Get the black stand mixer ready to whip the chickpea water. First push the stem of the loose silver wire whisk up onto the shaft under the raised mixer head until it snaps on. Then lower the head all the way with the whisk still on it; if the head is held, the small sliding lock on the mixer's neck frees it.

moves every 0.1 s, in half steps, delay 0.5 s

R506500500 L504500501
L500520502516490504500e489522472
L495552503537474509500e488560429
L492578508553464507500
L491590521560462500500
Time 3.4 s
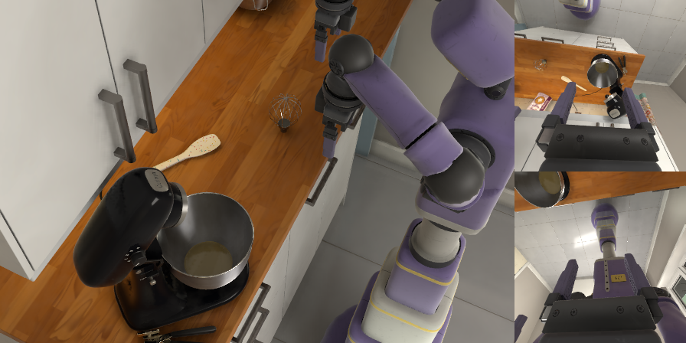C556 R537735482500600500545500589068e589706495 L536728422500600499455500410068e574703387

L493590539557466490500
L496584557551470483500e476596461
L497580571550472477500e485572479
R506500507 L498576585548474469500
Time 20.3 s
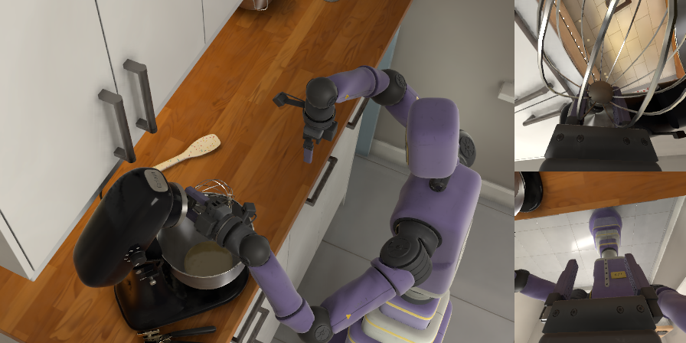C556 R537815482500600500545500589068e578794509 L466804443423496564461582458033e535844388

L500496498
L505502503
L507502503
L509504502
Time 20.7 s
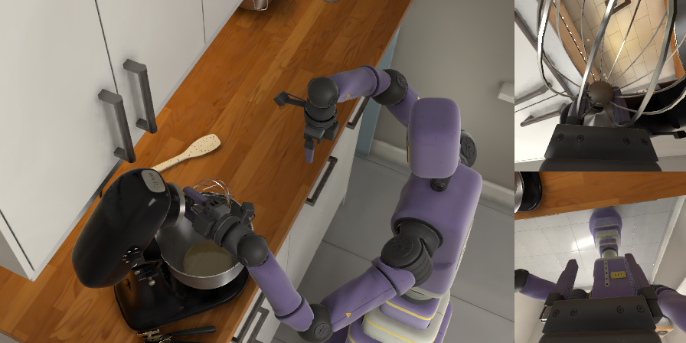C556 R537815483500600500545500589068e578794509 L465803442423497564462582458033e534844389

L509504504
hold
hold
hold
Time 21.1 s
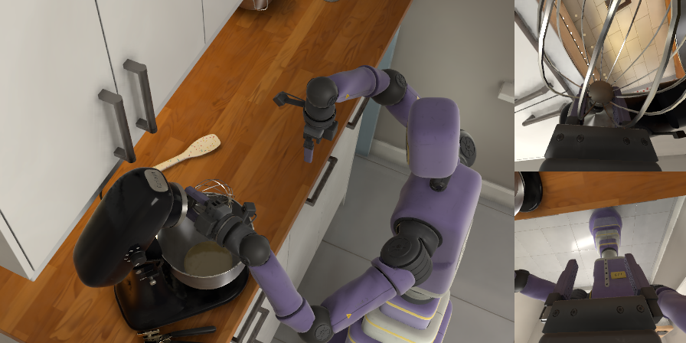C556 R537815482500600500545500589068e578794509 L466804443423496563461582458033e535844388

L505498503502500498535
L505496503
hold
L504498499
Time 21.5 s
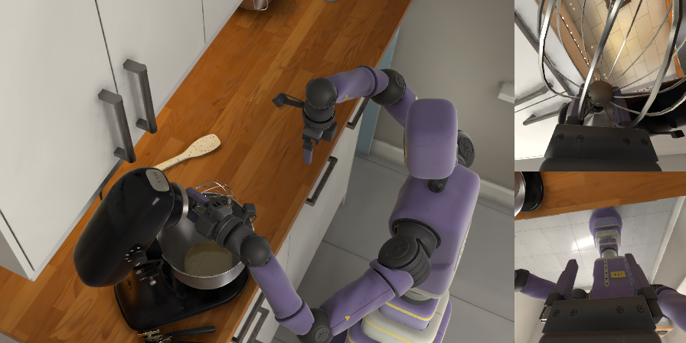C556 R536815482500600500545500589068e579794510 L466805442423495563461582458033e535845388

L510500490
L521502482
L537500472
L545500469
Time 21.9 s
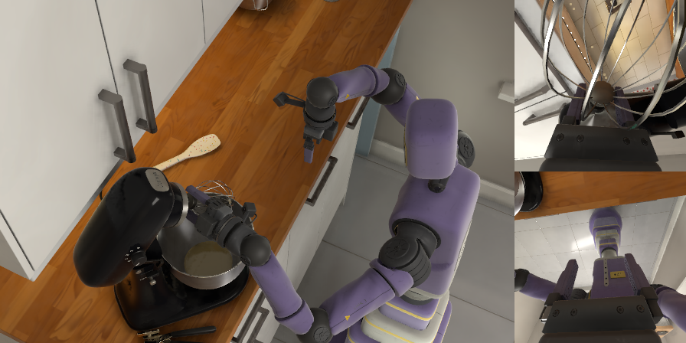C556 R537815482500600500545500589068e579794510 L466804443423496563461582458047e535845388

L533500481
L513498495
hold
hold
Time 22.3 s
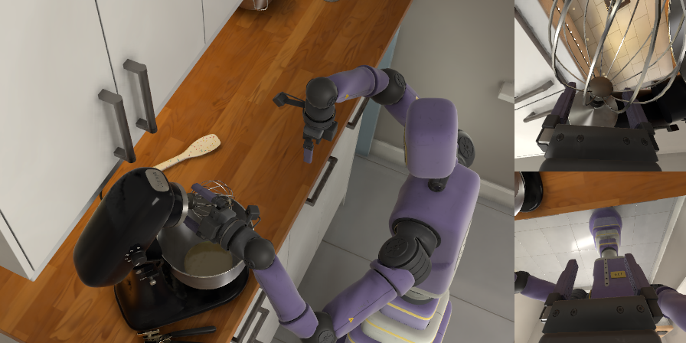C556 R537815482500600500545500589068e579794510 L469805440423496563462583458068e537845385

L490516480503490493460
L475534458507478484460
L468548453510474478460
L465556456511472473460
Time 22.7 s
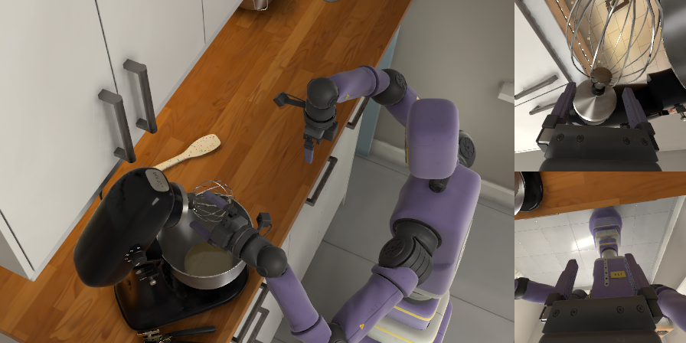C556 R537815482500600500545500589068e579794510 L473805436423496563462582458068e542843379

L469562455509470472460e498522509
L477566456508468470465
L480566453508468468500
L478562451506470468500
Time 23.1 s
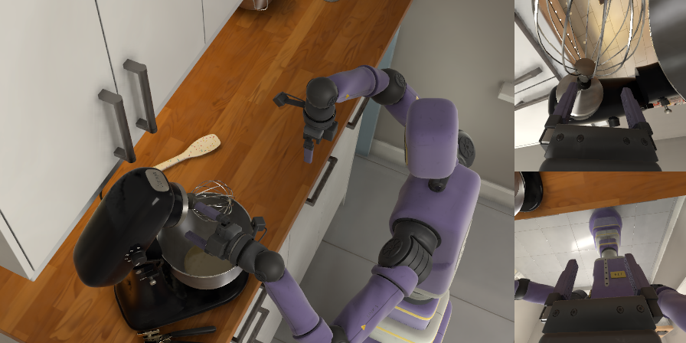C556 R537815482500600500545500589068e579794510 L469810431416500555473587458057e544843377

L469548455505476473500
L461532461502482479500
L463514471502490489500
L467502480
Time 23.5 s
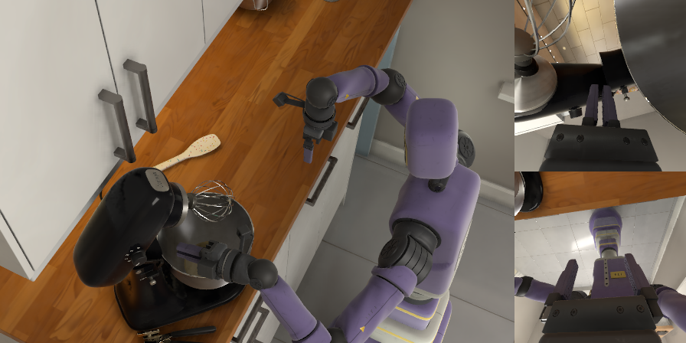C556 R537815482500600500545500589068e579794510 L462824421408516535502592462000e545847378

L473498487
L478496490
L482498491
L491498494
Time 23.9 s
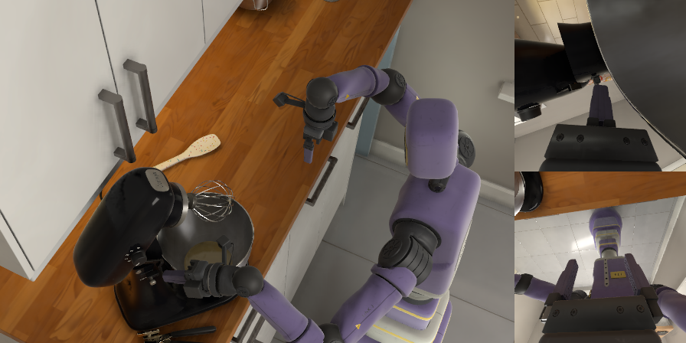C556 R537815482500600500545500589068e579794510 L454834411408532522524591467000e542848380

L526492497
L556488503
L548488505
L521494504
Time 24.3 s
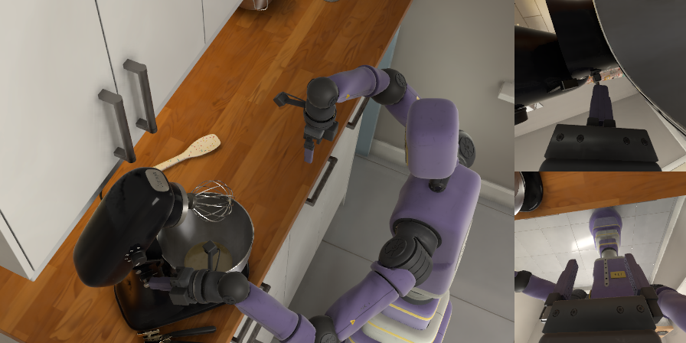C556 R537815482500600500545500589068e579794510 L447834408408533521525591468000e538847385

hold
hold
hold
R506492501 L508490500
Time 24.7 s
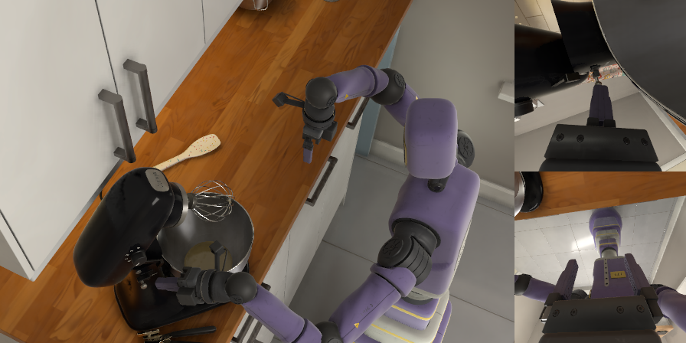C556 R537815482500600500545500589068e579794510 L453832408408532521524591468000e541846381

R508480500e498486492 L508478500e498478500
R506470499e499470494 L506468501e502460500
R506460501e498460492 L506458499e500450500
R504452501e499460486 L504450501e497450505
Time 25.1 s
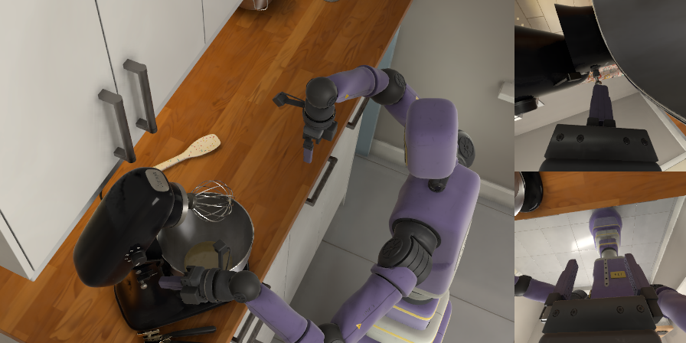C556 R537815482500600500545500589068e579794510 L453832408408532521525591468000e542846380

R504446501e498458480 L504444501e493452507
R504450501e501456484 L504448501e495454507
R504456501500500502500e498460490 L504454501e497456505
R504460501e496464493 L506458501e499458504
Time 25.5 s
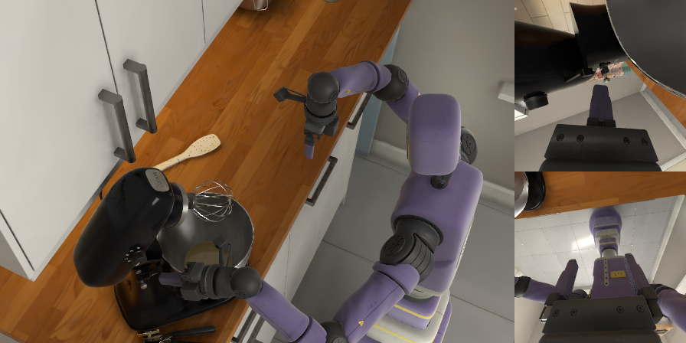C556 R537810482500600500545500589068e579790509 L454827408408532521525591468000e543841379

R504460501e498462490 L506458501e499460504
R506460501e498462488 L504458501e497460507
R506460501e498462488 L504458501e495460507
R504460501e498464488 L504458501e497460507
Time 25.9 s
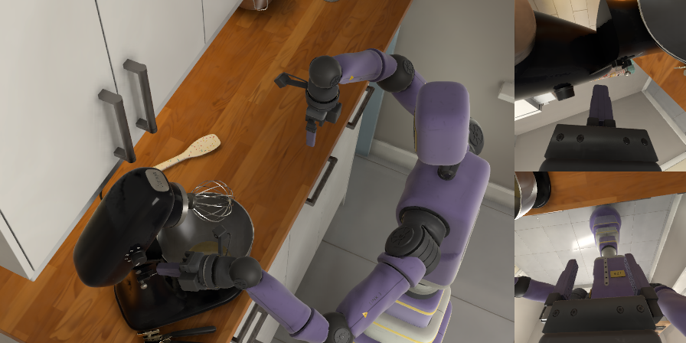C556 R537799482500600500545500589068e580780507 L454815408408532521525591468000e543829379

R504460501e496464489 L504460501e497460507
R504462501e496464491 L504460501e497462507
R506462501e496464491 L504460501e497460505
R506462501e496464491 L504460501e497462505
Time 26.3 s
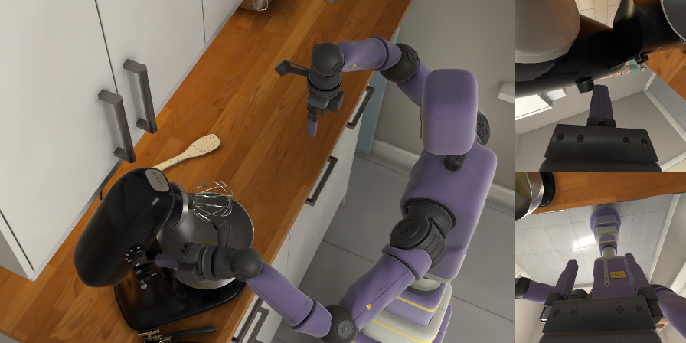C556 R537790482500600500545500589068e581771506 L454806408408532521525591468000e543820379

R505462503e496464491 L506460501e497462507
R505468503e495466495 L506466501e499462504
R504478501e494472501 L504474501e500464502
R504488501e494486499 Le498480502
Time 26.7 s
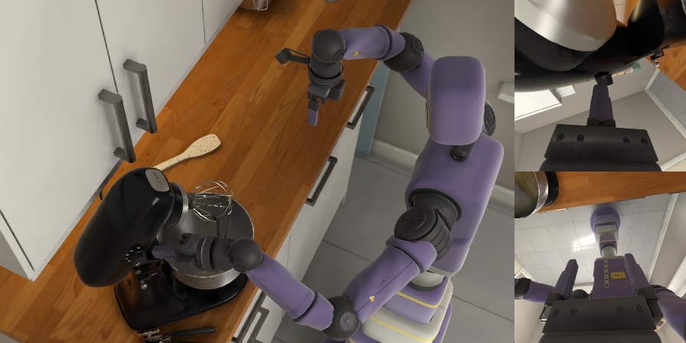C556 R537781482500600500545500589068e581762505 L454798408408532521525591468000e544810379

hold
R506500501
hold
hold
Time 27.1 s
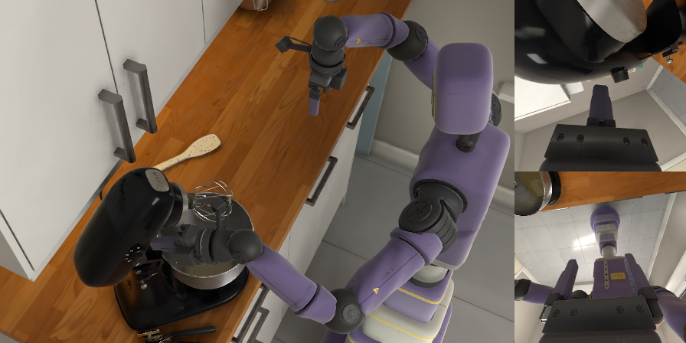C556 R537773482500600500545500589068e582753505 L454790408408532521525591468000e544801379

L533470500516486487540
L553442498533472471540
L541418500546470466540
L516406509556474466540
L500412533563486469540
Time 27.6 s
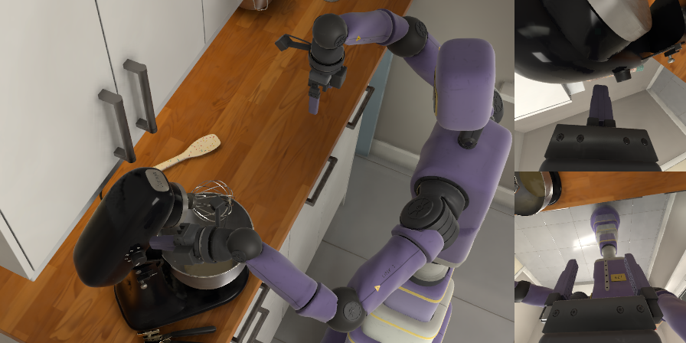C556 R536772482499600500545500589068e581751506 L454790408408532521525591468000e545798378

L493424555566498474537
L495450575565514479500
L499478588562530483500
L503506587556542487500
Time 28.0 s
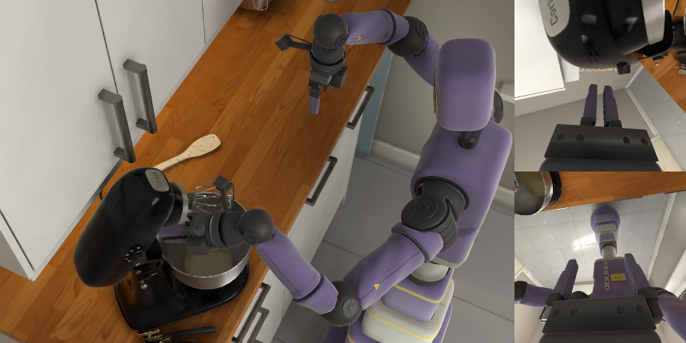C556 R537772482499600500545500589068e582751506 L461779407411544515543590494016e541795382

L506522578549546488500
L506516548529530494500
L508504519
hold
